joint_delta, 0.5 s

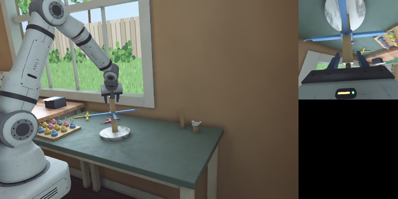R joints 4 22 115 65 32 -103, 625 63 208, 45 45 -77, -70 71 0, 53. Torso joints 415. Camera -278 -691 487, 84 48 -24, 48 -88 -5

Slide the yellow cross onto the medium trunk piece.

R515470504461527538500
